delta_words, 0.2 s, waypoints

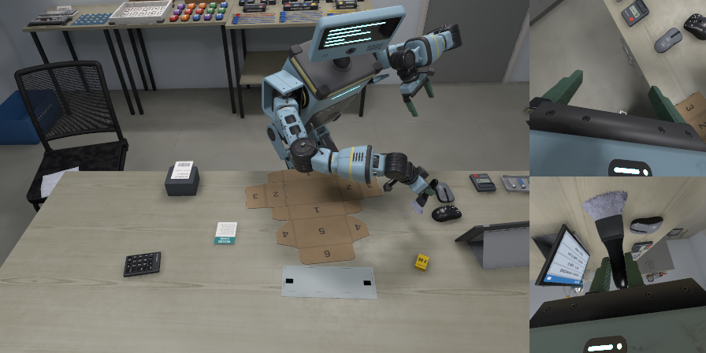R 513 1011 1037, 69 70 17, -24 0 97, 24. L 575 891 1400, 48 86 -15, -68 26 -69, 110. Base. Camera 1169, -4 66 75, 100 6 0

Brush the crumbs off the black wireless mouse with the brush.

R left 23 up 7 away 27 tipnear 1 tipleft 4 close 23 L right 0 tipaway 0 B500500500
